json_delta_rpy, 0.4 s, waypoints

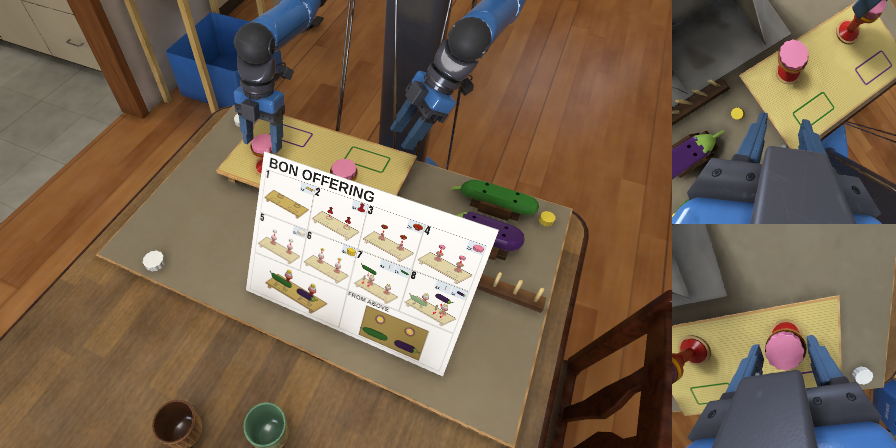R 407 -168 857, 17 0 -98, 1 -100 0, 64. L 309 128 903, 36 -35 -86, -70 -71 0, 46. Base. Camera 1035 346 1595, -53 -28 -80, -44 90 -3

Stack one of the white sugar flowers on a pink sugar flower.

{"right": {"position": {"x": 0.2, "y": -0.7, "z": 29.3}}, "left": {"position": {"x": 0.0, "y": 0.0, "z": 0.8}}, "base": {"forward": 0.0, "left": -0.1, "turn_left": 0.0}}
